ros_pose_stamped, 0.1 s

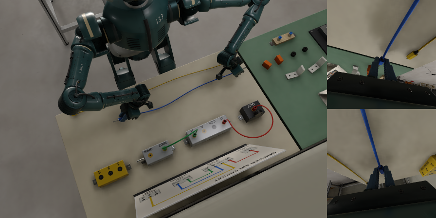R 323 -227 50, 1 -56 -83, 100 -3 4, 16. L 315 414 49, 1 56 -83, -100 -5 -5, 16. Base. Camera 816 -213 1267, -35 14 -93, 40 92 -1
right_pose: {position: {x: 0.3232, y: -0.2270, z: 0.0503}, orientation: {x: 0.690, y: 0.662, z: -0.198, w: 0.216}}
right_gripper: {position: 0.0157}
left_pose: {position: {x: 0.3154, y: 0.4142, z: 0.0492}, orientation: {x: -0.697, y: 0.655, z: 0.195, w: 0.216}}
left_gripper: {position: 0.0157}
base: {forward: 0.0000, left: 0.0000, turn_left: 0.000}

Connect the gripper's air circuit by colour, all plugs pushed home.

right_pose: {position: {x: 0.3343, y: -0.2254, z: 0.0925}, orientation: {x: 0.724, y: 0.642, z: -0.155, w: 0.199}}
right_gripper: {position: 0.0000}
left_pose: {position: {x: 0.3264, y: 0.4002, z: 0.0917}, orientation: {x: -0.730, y: 0.635, z: 0.155, w: 0.199}}
left_gripper: {position: 0.0000}
base: {forward: -0.0002, left: 0.0000, turn_left: 0.000}
